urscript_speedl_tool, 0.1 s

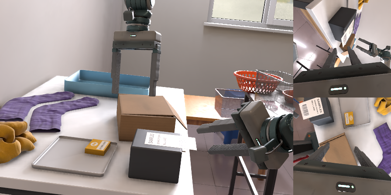R -14 244 999, 2 97 -24, -90 12 42, 105. L 168 284 770, -53 40 75, -56 -82 4, 45. Camera 374, 2 25 97, 100 -9 0

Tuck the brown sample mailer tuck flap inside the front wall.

speedl(in_tool([-0.004, 0.012, 0.002, 0.10, 0.11, 0.10]), a=5) # right
rq_move(45) # right
speedl(in_tool([-0.079, -0.014, 0.010, 0.30, 0.10, 0.34]), a=5) # left
rq_move(165) # left
